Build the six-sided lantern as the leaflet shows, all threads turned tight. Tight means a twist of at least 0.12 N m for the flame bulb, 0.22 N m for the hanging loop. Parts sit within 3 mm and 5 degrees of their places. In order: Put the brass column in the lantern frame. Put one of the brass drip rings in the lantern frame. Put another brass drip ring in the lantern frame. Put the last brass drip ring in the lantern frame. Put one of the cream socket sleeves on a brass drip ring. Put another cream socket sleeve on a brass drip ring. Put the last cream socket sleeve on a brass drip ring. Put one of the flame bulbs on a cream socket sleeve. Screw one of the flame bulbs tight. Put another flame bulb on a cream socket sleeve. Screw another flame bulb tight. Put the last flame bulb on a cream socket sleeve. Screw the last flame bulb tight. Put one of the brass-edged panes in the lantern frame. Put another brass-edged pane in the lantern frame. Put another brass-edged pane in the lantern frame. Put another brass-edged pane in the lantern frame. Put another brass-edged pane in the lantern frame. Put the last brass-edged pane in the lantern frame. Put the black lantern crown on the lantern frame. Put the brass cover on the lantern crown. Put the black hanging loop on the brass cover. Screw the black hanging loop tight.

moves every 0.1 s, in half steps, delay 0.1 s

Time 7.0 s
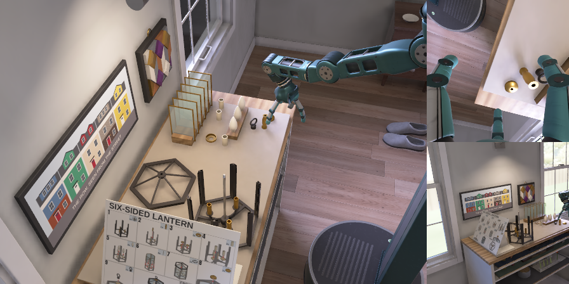C546 R567802579500600500411500545148t500416653i573542653m427542653e598721546

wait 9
R502500502500502500500
R510506508500510500500t500506500i495497500m505497500
R522510514502518502500t500512500i490494500m510494500
R532514522502528502500i490494500m510494500
R538516526502534502500t500509500i491495500m509495500
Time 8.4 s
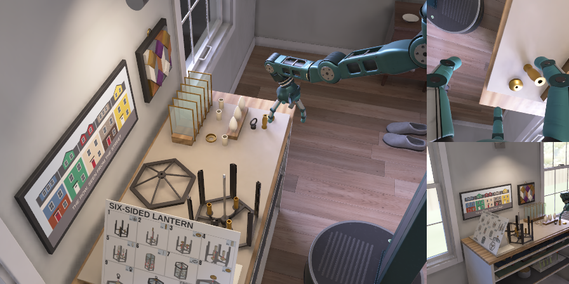C546 R573805582499600501419498559128t500427653i563536653m437536653e602723548

R534512528504536502500t500506500i491495500m509495500
R534512528504538504500t500505500i491495500m509495500
R530510526504538504500t500505500i491495500m509495500
R530508526504536504500t500507500i491495500m509495500
R528506526506536504500t500508500i490495500m510495500
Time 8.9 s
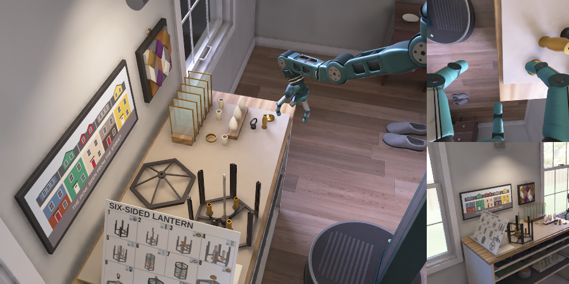C546 R580807589497600505441494581106t500435653i551530653m449530653e610727551

R526502524506538504500t500508500i490494500m510494500
R526500522504538502500t500508500i490494500m510494500
R524498524504536504500t500508500i490494500m510494500
R524498522504536504500t500508500i490494500m510494500
R524496520502538504500t500508500i489494500m511494500
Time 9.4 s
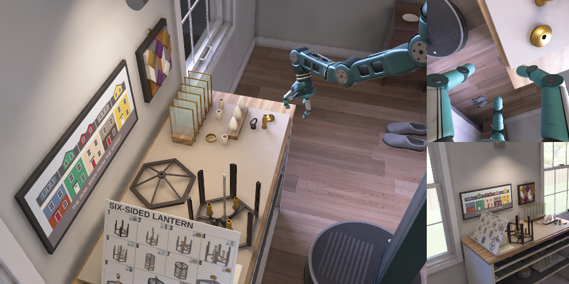C546 R588807596497599511477489597072t500449653i536521653m464521653e618731552

R522494520502538504500t500511500i489494500m511494500
R522492520504536504500t500512500i489494500m511493500
R524490518502536504500t500512500i495497500m505497500
R524488516502538506500t500513499i495497499m505497499
R524486516502538506500t500513499
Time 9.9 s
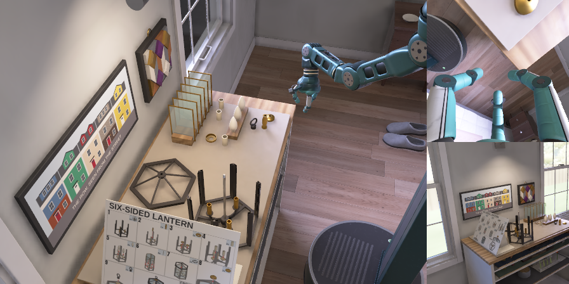C546 R594805600497599514509486599046t500465653i525515653m475514653e626735551

R524486512500536506500t500506498i490494497m510494497
R522484510500534504500t500501500i499499500m501499500
R520486508498530504500t500501500i499499500m501499500
R510490506t500510498i492495496m508495496
R504496502500506502500t500501501i502501501m498501501
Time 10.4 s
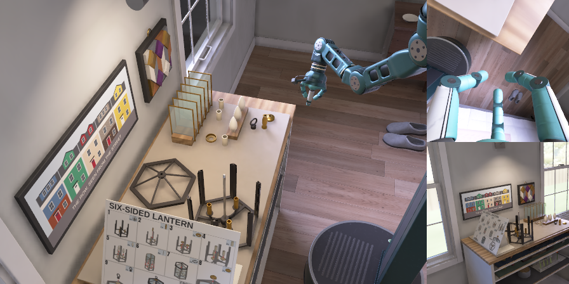C546 R599801603497599514536488593031t500473652i520511651m481511651e631738550

Rt500501500i499499500m501500500
Rt500497502i506504503m493504503
hold
R500492500e498490500
R500478500i502501500e498478500
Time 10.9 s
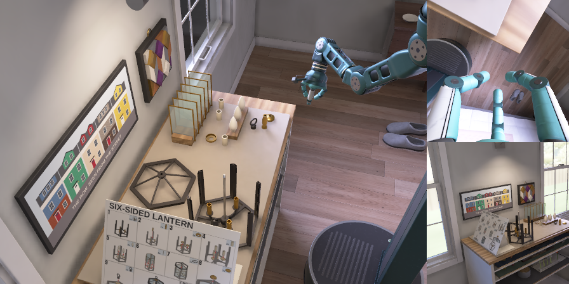C546 R599800603496599514536488592035t500474653i522513653m478513653e632738549

R500472500e498470500
R500480500e498478500
hold
hold
hold
R500500500
